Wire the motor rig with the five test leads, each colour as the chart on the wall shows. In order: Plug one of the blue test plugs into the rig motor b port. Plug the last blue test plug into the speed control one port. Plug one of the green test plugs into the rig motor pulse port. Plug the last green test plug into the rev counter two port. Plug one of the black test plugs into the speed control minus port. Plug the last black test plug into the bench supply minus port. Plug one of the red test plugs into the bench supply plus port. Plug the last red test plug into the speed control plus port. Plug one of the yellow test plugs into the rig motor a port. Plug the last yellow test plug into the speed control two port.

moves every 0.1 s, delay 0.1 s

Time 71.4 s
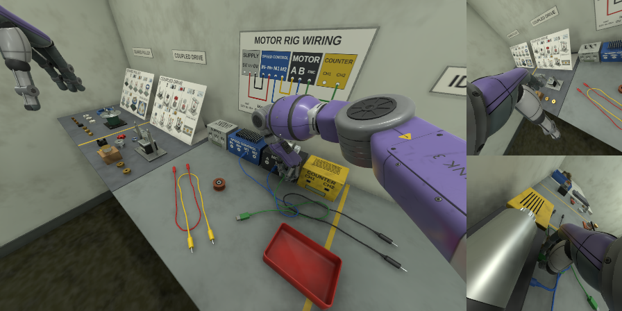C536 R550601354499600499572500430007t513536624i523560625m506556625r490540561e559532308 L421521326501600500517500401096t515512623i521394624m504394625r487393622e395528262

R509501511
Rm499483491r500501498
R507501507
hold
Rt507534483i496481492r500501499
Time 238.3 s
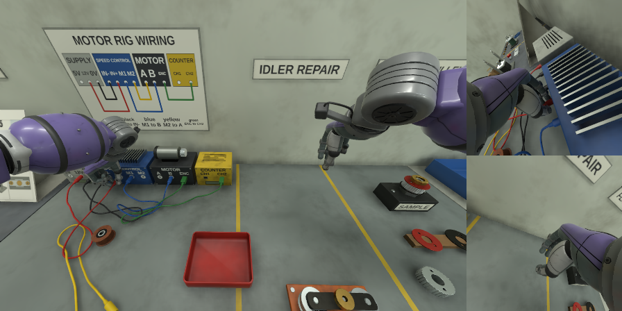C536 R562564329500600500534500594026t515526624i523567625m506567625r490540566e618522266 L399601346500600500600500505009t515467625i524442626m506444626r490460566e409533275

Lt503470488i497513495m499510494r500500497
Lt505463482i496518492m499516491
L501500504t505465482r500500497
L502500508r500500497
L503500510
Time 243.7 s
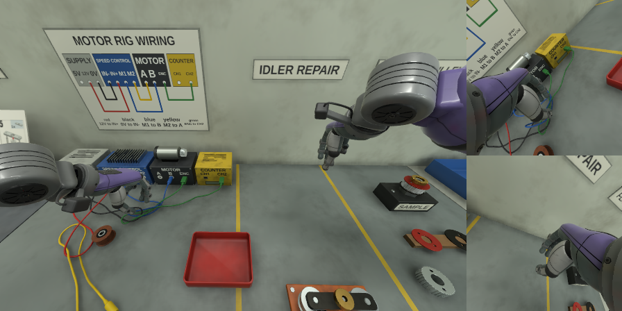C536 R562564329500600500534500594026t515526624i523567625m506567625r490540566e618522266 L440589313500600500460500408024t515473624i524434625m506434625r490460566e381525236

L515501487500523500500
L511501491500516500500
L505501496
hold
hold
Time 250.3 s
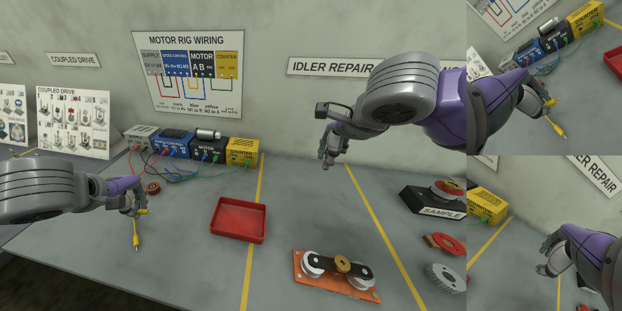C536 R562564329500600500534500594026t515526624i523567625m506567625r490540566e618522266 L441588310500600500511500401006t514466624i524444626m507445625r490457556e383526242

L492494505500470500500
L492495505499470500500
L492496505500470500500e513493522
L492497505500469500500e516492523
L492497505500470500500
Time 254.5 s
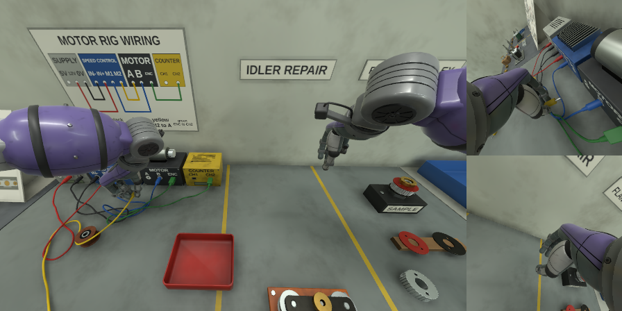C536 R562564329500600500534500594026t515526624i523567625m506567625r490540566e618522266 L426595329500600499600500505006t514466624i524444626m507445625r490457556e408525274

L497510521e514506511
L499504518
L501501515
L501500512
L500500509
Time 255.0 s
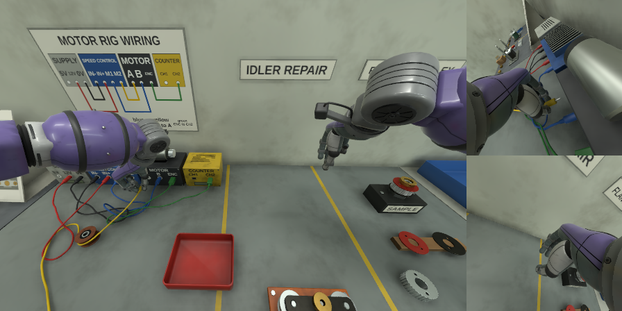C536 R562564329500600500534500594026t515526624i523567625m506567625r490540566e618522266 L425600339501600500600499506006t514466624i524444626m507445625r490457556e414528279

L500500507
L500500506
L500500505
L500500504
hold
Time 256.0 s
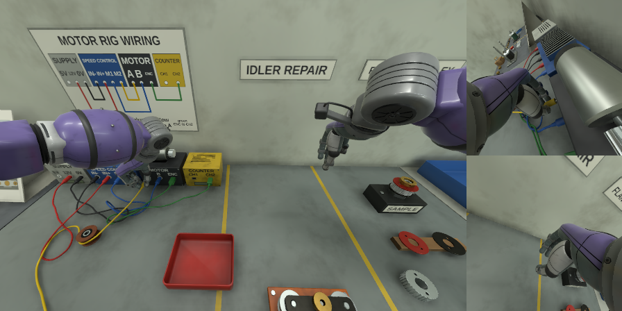C536 R562564329500600500534500594026t515526624i523567625m506567625r490540566e618522266 L425600342500600500600500507006t514466624i524445626m507445625r490457556e417529280

L500501501
L500500504498499500500
L500500504
L500500504
hold
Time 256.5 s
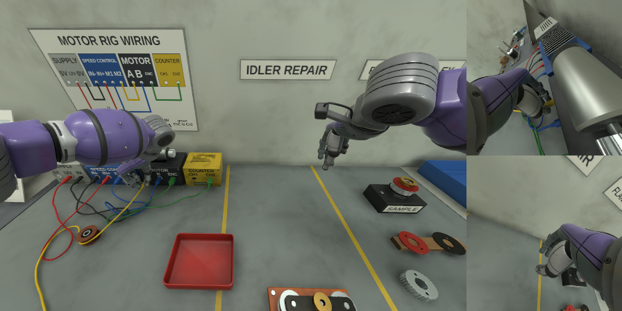C536 R562564329500600500534500594026t515526624i523567625m506567625r490540566e618522266 L425600343500600495599501511006t514466624i524445626m507445625r490457556e420531282

hold
hold
L501500503t502486496i498508497m499506498
L501500505t503485496i498509497
L501500506t503484495m499507497
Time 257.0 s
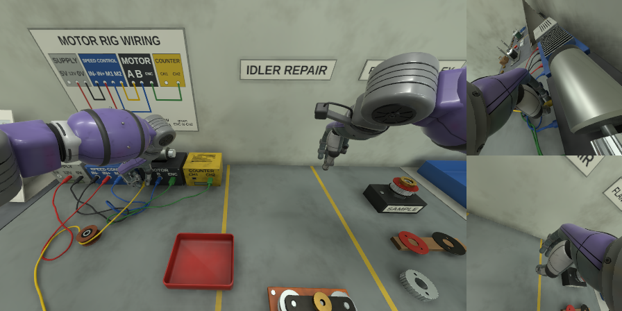C536 R562564329500600500534500594026t515526624i523567625m506567625r490540566e618522266 L425600344499600495599501511006t513466624i524445626m506445625r490457556e421531283

L502500506t503484495i498510496
L502500506m500508496
Lt503484495
hold
hold
L500500501
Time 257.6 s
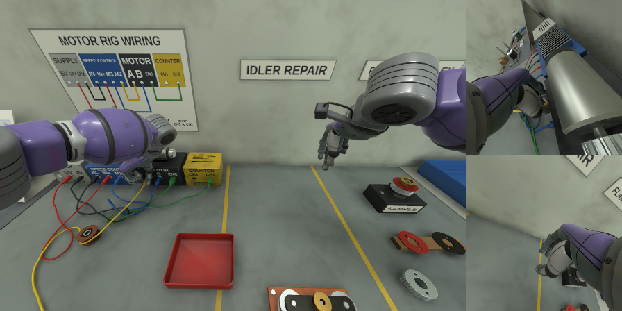C536 R562564329500600500534500594026t515526624i523567625m506567625r490540566e618522266 L425600345499600495599501511005t513465624i525445626m506445625r490457556e423532284

L500500499501501499500t503488497i498506498m499504498r500501502
L501501497503504499500t502497499i499499499m500497499r500502506
L501502497504506500500t502502500i499494499m500493500r500502507
L500502497503505500500t501503500i500495499m500493500r500501506
Lt500504500i499496499r500501505
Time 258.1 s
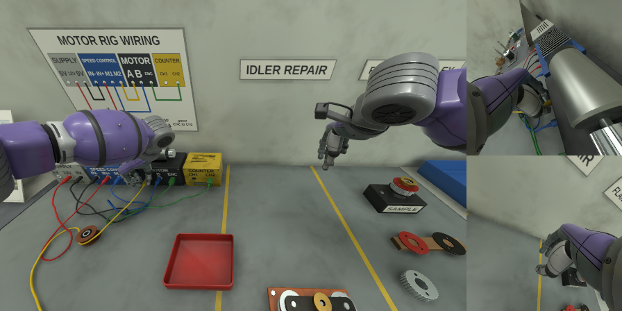C536 R562564329500600500534500594026t515526624i523567625m506567625r490540566e618522266 L426601344500600499600500506009t515466624i524441626m506442625r490459561e419531282

Lt500502500i500498500r500500503
hold
hold
Lm500501500
Lt500498500i500501500
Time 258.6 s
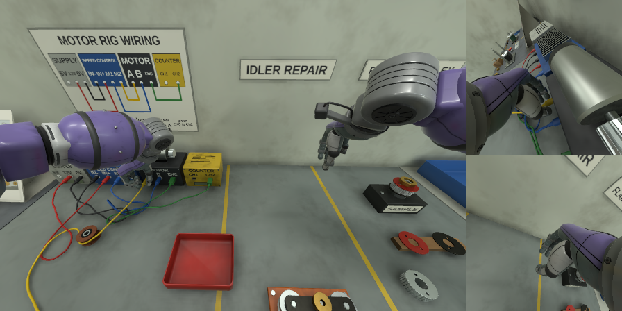C536 R562564329500600500534500594026t515526624i523567625m506567625r490540566e618522266 L425601344500600500600500504016t515469624i524437625m506437625r490460566e418530281

Lt500494500i500505500m500505500
hold
Lt500495500i500505500m500505500
Lt500500499i500501500m500505500
Lt500497499i499502500m500501500
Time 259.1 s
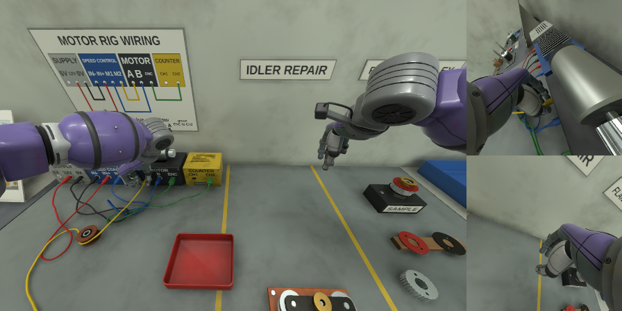C536 R562564329500600500534500594026t515526624i523567625m506567625r490540566e618522266 L425601344500600500600500504008t515465625i524441626m506442625r490460566e418530281

Lt502482494i498509497m500507496r500500498
Lt504469487i497515494m499513493r500500497
Lt505463481i496519491m499516490r500500497
L500500503m499516491r500500497e504497502
L501500507r500500497
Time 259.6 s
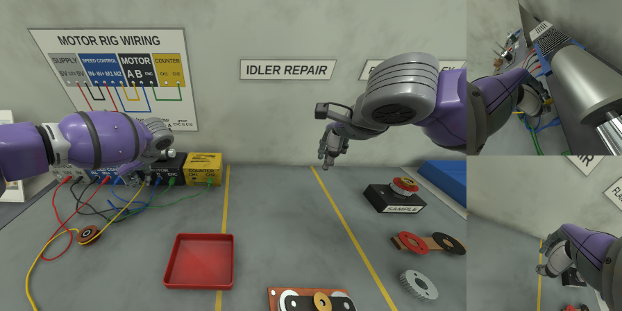C536 R562564329500600500534500594026t515526624i523567625m506567625r490540566e618522266 L425601344500600500600500504005t515463624i523442626m507444625r490460563e418530281

L502499510r500500497
L504499513t506464482r500500497
L505500514
L505500514r500499497
hold
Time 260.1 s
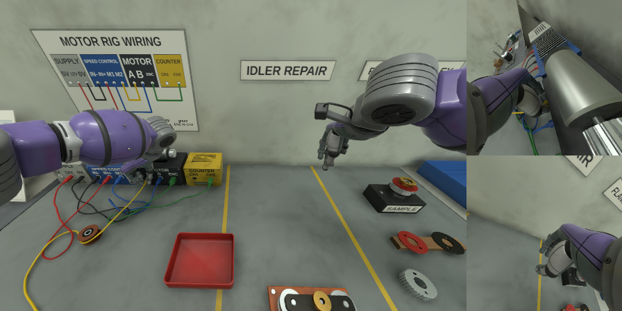C536 R562564329500600500534500594026t515526624i523567625m506567625r490540566e618522267 L426601347500600499600500505004t512463624i520443625m508444624r490459559e422531284

L503500511
Lr500499499
hold
hold
L501500505t507467484i501517493m497515493r500499499
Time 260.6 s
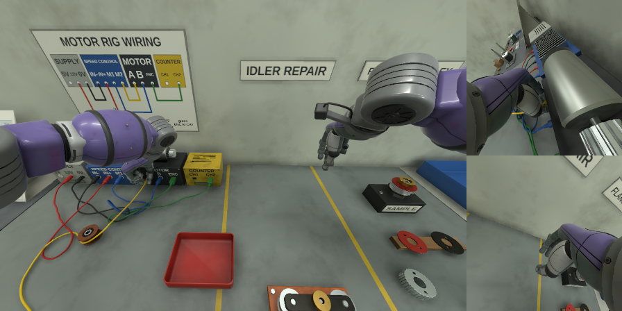C536 R562564329500600500534500594026t515526624i523567625m506567625r490540566e618522267 L426601347500600498600501505004t512463624i520442625m508444624r490458556e422531284

L500500500t506474489i501514495m498511495
L499500497t505479492i501511496m499509496
L499500496t505482494i499509497m500508497
L500500497t503484495i499508497m499506497
Lt502486496i498507498m499506498
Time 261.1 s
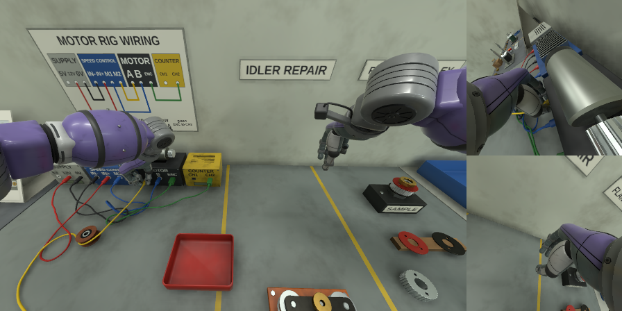C536 R562564329500600500534500594026t515526624i523567625m506567625r490540566e618522266 L425601345500600500600500504006t514464624i524442626m507444625r490457555e419530282

Lt502487496m499505498
Lt502488496i499507498
Li499507498m499505498
Lt501493498i499503499m500501499r500501503
Lt500502499i499497499m500495499r500503506
Lt500508500i500493500m500491500r500502506
Lt500508499i500492499m500491500r500501506
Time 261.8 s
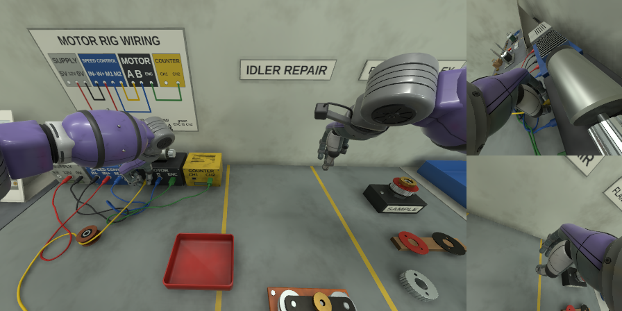C536 R562564329500600500534500594026t515526624i523567625m506567625r490540566e618522266 L426601345500600500600500504010t515466624i524440626m506441625r490459560e419530282

L499500499t500507500r500500506
Lt500503500i500498500m500498500
Lt500501500r500500502
L501498500
L503490497500504500500
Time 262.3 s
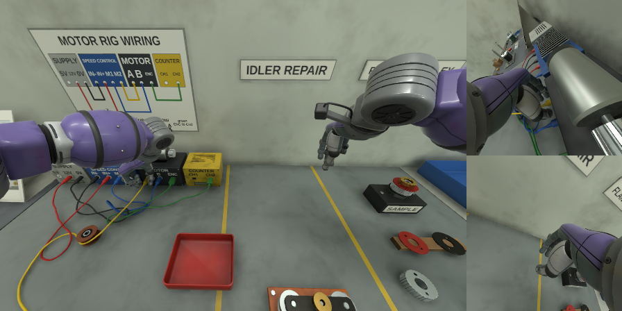C536 R562564329500600500534500594026t515526624i523567625m506567625r490540566e618522266 L425601345500600500600500504024t515473624i524433626m506433625r490459566e419530282

L507482494500510500500
L510481492500518500500e485482489
L513485490500525500500e482482486
L515490488500527500500e481485485
L515492487500527500500e483488485
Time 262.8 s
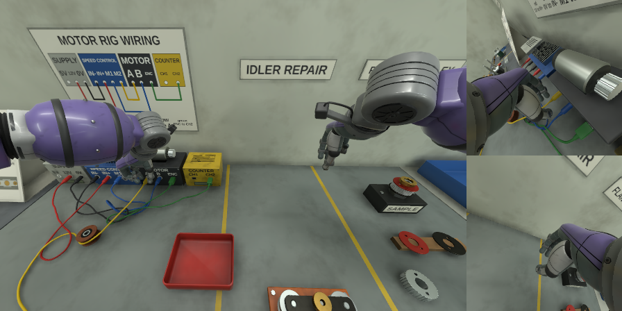C536 R562564329500600500534500594026t515526624i523567625m506567625r490540566e618522266 L430593341500600500596500473024t515473624i524434626m506433625r490460566e412523277

L516494486499528500500
L517494486499528499500
L517495486500527499500
L517496486500527500500e486494485
L517498486500528500500e487494485
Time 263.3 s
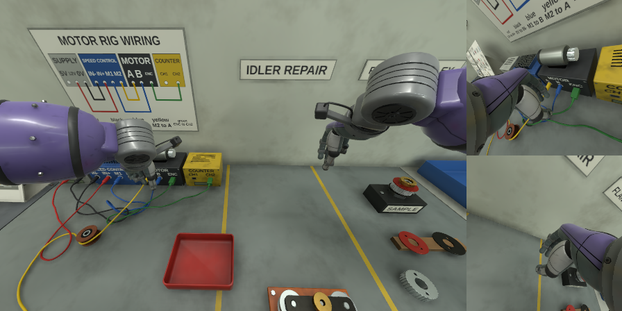C536 R562564329500600500534500594026t515526624i523567625m506567625r490540566e618522266 L439590333500600500570500429024t515473624i524434626m506433625r490460566e403519269

L518498486500528499500
L517499486500527499500
L517498486500527500500
L517499486500528500500
L517500486499528500500e489500486
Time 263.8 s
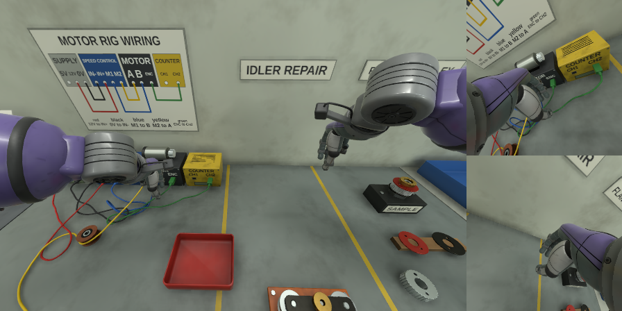C536 R562564329500600500534500594026t515526624i523567625m506567625r490540566e618522266 L449589325499600500525500403024t515473624i524434626m506433625r490460566e396518261

L516500486499527500500e492497488
L517500486500527499500e493499489
L516501486500527499500e494499490
L516501486500527500500e496500493
L515501487500528500500e497498494
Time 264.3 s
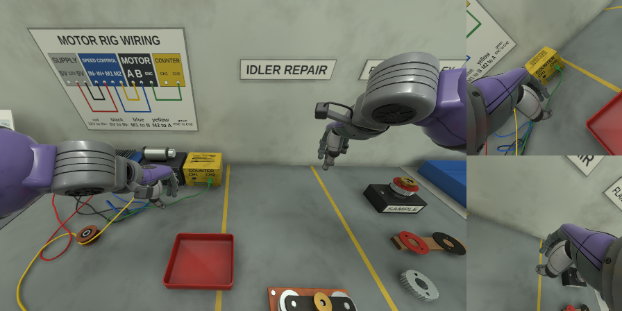C536 R562564329500600500534500594026t515526624i523567625m506567625r490540566e618522266 L458588317500600500473500404024t515473624i524434626m506433625r490460566e391517254

L514501488499527499500e498498496
L514501489500525499500e500498499
L512501491500520500500
L507501494500512500500
hold
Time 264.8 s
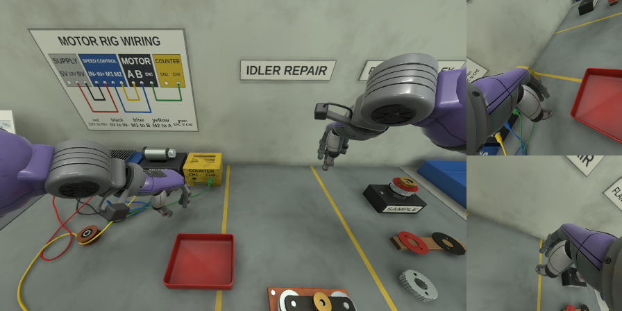C536 R562565329500600500534500594026t515526624i523567625m506567625r490540566e618522266 L465589312500600500434500425024t515473624i524434626m506433625r490460566e391516253

hold
hold
B499500501
B497503509
B493508523
B487513539
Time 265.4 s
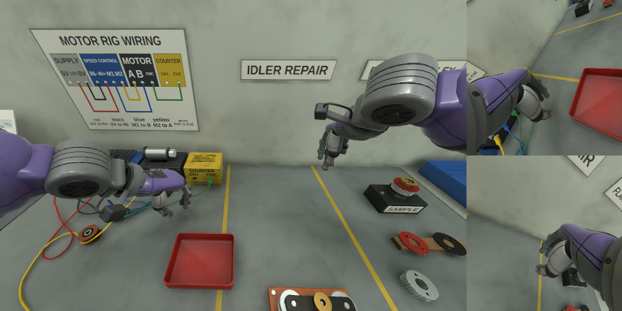C536 R562565329500600500534500594026t515526624i523567625m506567625r490540566e618522266 L465589311500600500433500425024t515473624i524434626m506433625r490460566e390516253

B482517552
B478521563
B477522569
B477522569
B478521566
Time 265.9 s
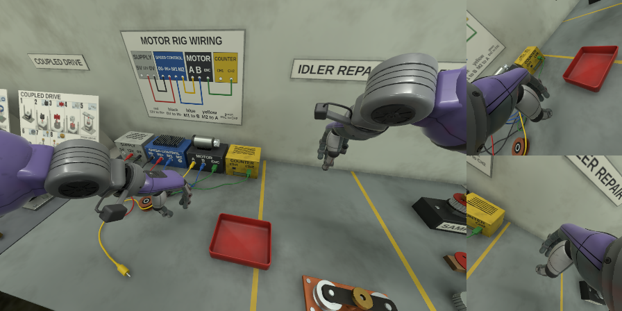C536 R562564329500600500534500594026t515526624i523567625m506567625r490540566e618522266 L465589311501600500433501425024t515473624i524434626m506433625r490460566e391517253

B480519559
B484515546
B490510531
B495505516
hold
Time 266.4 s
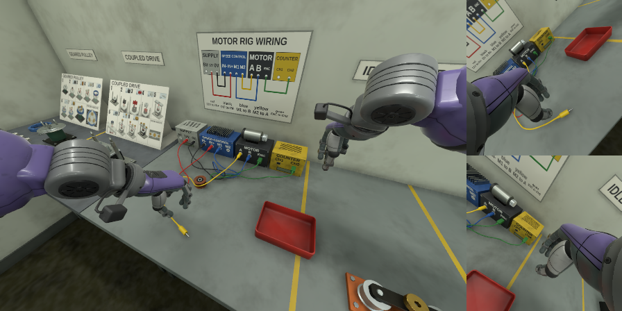C536 R562564329501600500534500594026t515526624i523567625m506567625r490540566e618522267 L466589312501600501433501425024t515473624i524434626m506433625r490460566e391517254

hold
hold
hold
hold
hold
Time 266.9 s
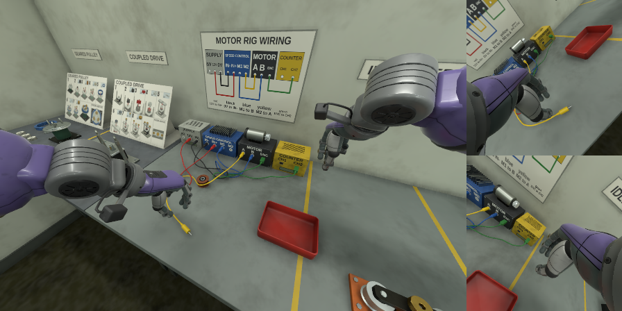C536 R562564329500600500534500594026t515526624i523567625m506567625r490540566e618522266 L465589311500600500433501425024t515473624i524434626m506433625r490460566e391516253

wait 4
L501514500
L502528499
L503536499
L502536500500501500500
L500529500
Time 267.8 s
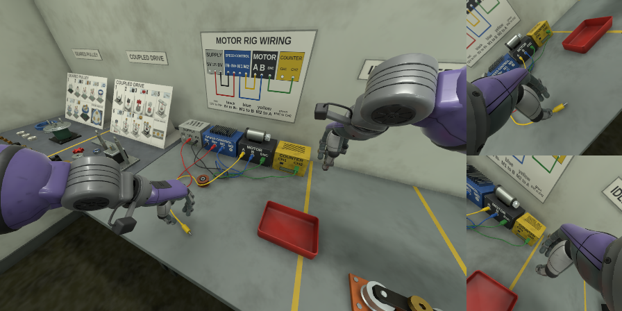C536 R562564329500600500534500594026t515526624i523567625m506567625r490540566e618522266 L466599311500600500433500425024t515473624i524434626m506433625r490460566e391522256

L500520500e502509505
L500512500e503506504
L500505500
L500502500
L500502499
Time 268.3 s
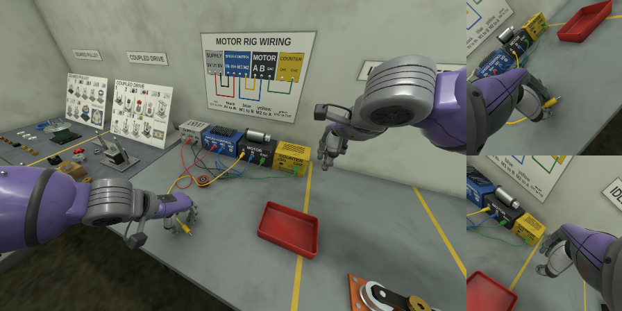C536 R562565329500600500534500594026t515526624i523567625m506567625r490540566e618522266 L466610311500600500433500426024t515473624i524434626m506433625r490460566e392529259

hold
hold
Lt500496500i500506500m500505500
hold
Li500506499m500505500
Lt500497500i500507499m500505500
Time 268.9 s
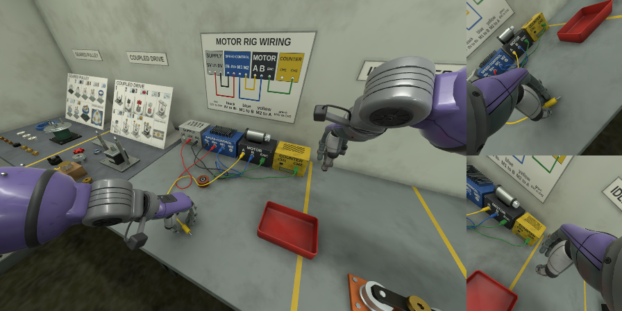C536 R562565329500600500534500594026t515526624i523567625m506567625r490540566e618522266 L466610312501600500433501426017t515470624i524437626m506438625r490460566e392529259

Lt500497500m500505500
Li500504500m500505500
L500502500t500497500i499501500m500505500
Lt500501500i499499500m500505500
Lm500505500
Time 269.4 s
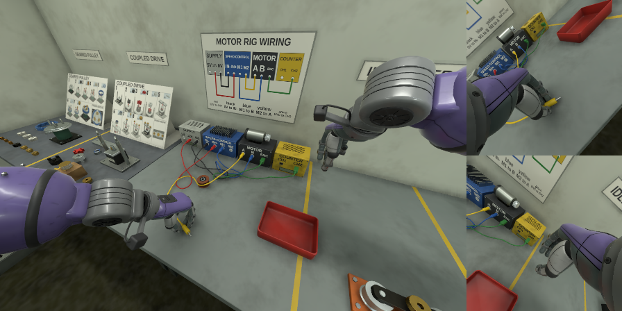C536 R562565329500600500534500594026t515526624i523567625m506567625r490540566e618522266 L466610311500600500433500426009t515468624i524443625m506445626r490460566e392529259

Lt500496499i500502499m500501499
Lt501490498i500505499m500502498r500500498
Lt501486496i499506498m499503497r500500497
Lr500500497
Li499505498m499505498r500500497
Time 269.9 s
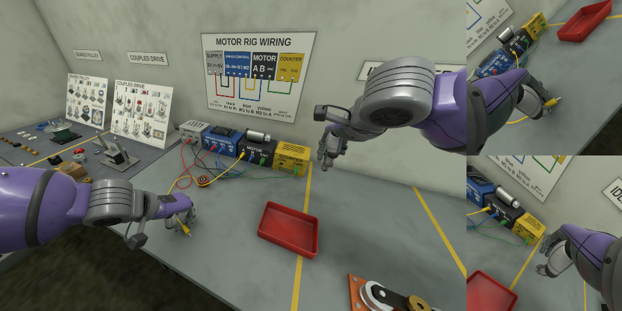C536 R562565329500600500534500594026t515526624i523567625m506567625r490540566e618522266 L466610311500600500433500426007t515467624i524444625m506446625r490459564e392529259

L500500501t501489497m500505498r500500497
L500498501r500500497
L501491502500499500500r500500497
L501482502
L502473507500493500500r500499497
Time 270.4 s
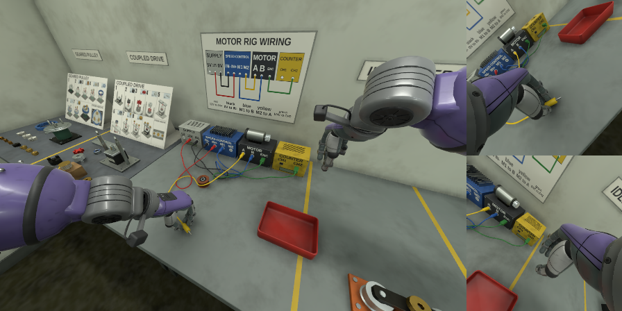C536 R562565329500600500534500594026t515526624i523567625m506567625r490540566e618522266 L467607312500600500433500425006t515466624i524444625m506446625r490459559e392528258

L505467516500483500500e507484505
L508468523500477500500
L510472528500474501500r500499499
L511478530500472501500
L511485531500472500500
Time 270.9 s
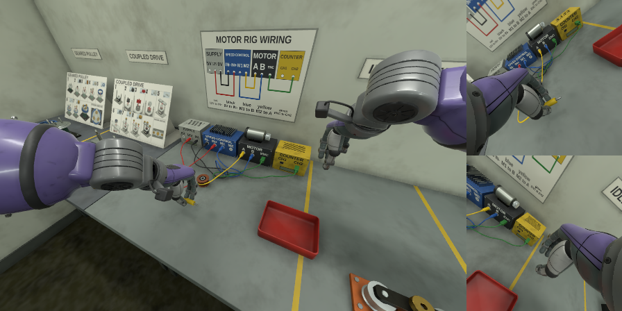C536 R562564329500600500534500594026t515526624i523567625m506567625r490540566e618522266 L470590322500600500465500406006t515466624i524444625m506446625r490458556e397519263

L510489531501472500500e530493526
L511491531501472500500e534493526
L512492532501472500500e538495526
L511496530500473500500e539499524
L510496530500473500500
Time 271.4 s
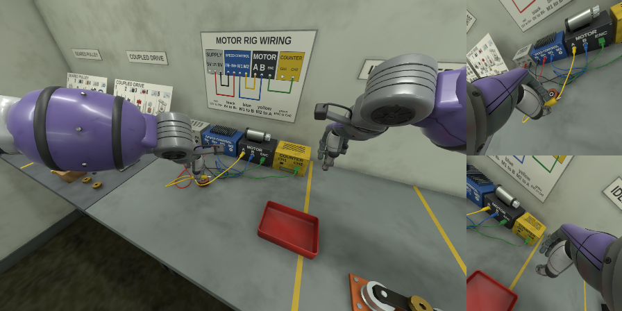C536 R562565329501600500534500594026t515526624i523567625m506567625r490540566e618522266 L476585339500600500517500401006t515466624i524444625m506446625r490458556e415517277

L510498529500472500500
L509498526501475501500
L508500523501478501500
L505500516501485500500
hold
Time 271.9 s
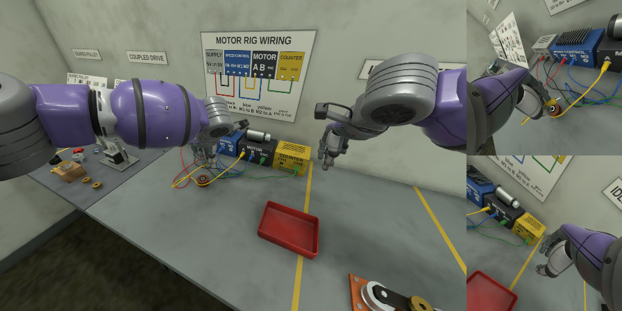C536 R562564329500600500534500594026t515526624i523567625m506567625r490540566e618522266 L481584353500600500559500419006t515466624i524444625m506446625r490458556e436519287

hold
L500500500
hold
hold
hold
hold
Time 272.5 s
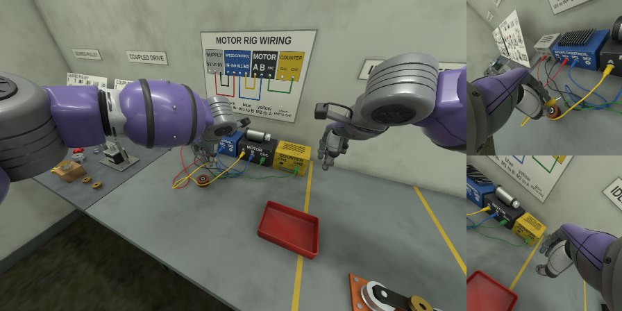C536 R562564329500600500534500594026t515526624i523567625m506567625r490540566e618522266 L482585354500600500561500421006t515466624i524444625m506446625r490458556e439520288

L498500499500499500500 B501499499
L495500498 B501499497
L493500497500499500500e494496498 B501498495
L490499496500498500500e493496497 B502497493
L487499495e489496496 B503497491
L485501493499498500500 B504496489
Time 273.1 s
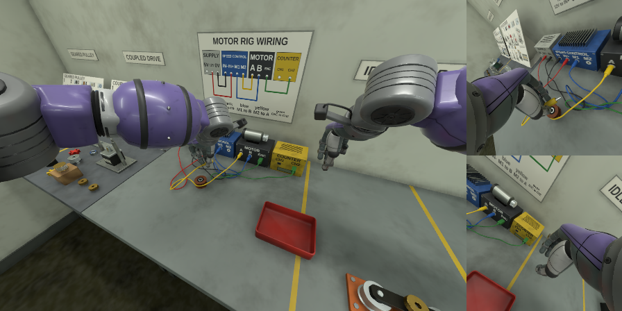C536 R562565329500600500534500594026t515526624i523567625m506567625r490540566e618522266 L478585353500600501563500422006t515466624i524444625m506446625r490458556e436520287

L482500492499497500500 B504495487
L481500491500497500500 B505495485
L479500490500497501500 B505495483
L476500489500496501500 B506494482
L474500487500496500500e480495490 B506493481
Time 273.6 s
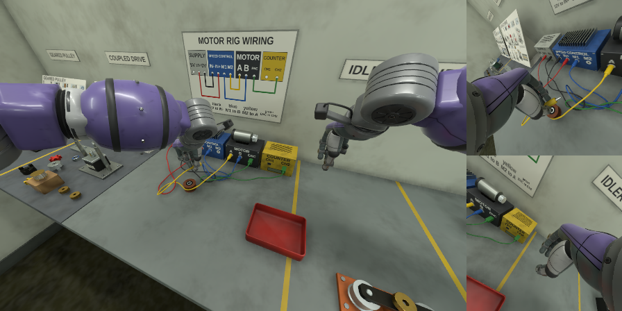C536 R562564329500600500534500594026t515526624i523567625m506567625r490540566e618522266 L469584348500600500566500425006t515466624i524444625m506446625r490458556e427518284

L474500486499496500500e478495488 B506492480
L473500485499495500500e478498488 B507492479
L472500484500495500500e477498486 B507492478
L471502483500495500500e476497484 B507492476
L472500482500496500500e477497483 B507492476
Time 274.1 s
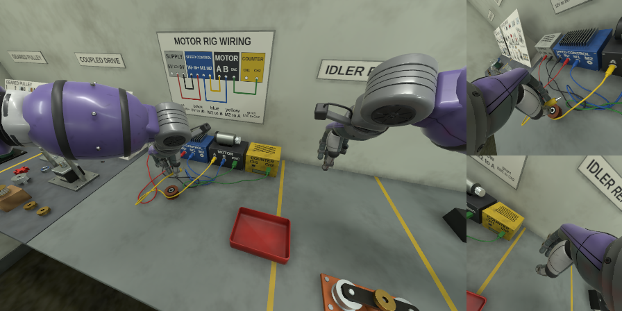C536 R562565329500600500534500594026t515526624i523567625m506567625r490540566e618522266 L454585341500600500573500431006t515466624i524444625m506446625r490458556e415516277

L471499481500495500500 B508491476
L471501480499495500500 B508491477
L472499481499495500500 B508491476
L473500480500495500500 B507492477
L473500479500495500500e481499479 B507492477
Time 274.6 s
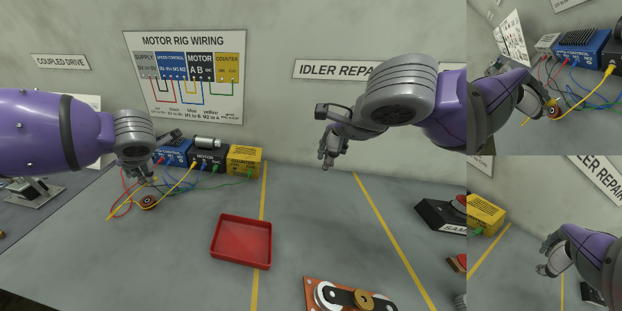C536 R562565329500600500534500594026t515526624i523567625m506567625r490540566e618522266 L438585330500600500578500438006t515466624i524444625m506446625r490458556e402516267

L474500479499496500500e482498478 B507492477
L475500480499496500500 B507492478
L477500481500496501500 B507493479
L478500481500496501500 B506493480
L481500482500496500500 B505493482
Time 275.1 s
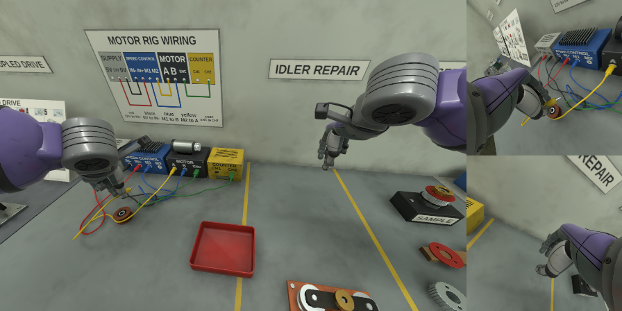C536 R562564329500600500534500594026t515526624i523567625m506567625r490540566e618522266 L424584319500600500583500445006t515466624i524444625m506446625r490458556e392517255

L483500483500496500500 B505494484
L485500486500497500500 B505495485
L485500487499497500500 B505495486
L487500488e494501487 B504496488
L491500490500498500500e495498488 B503497491
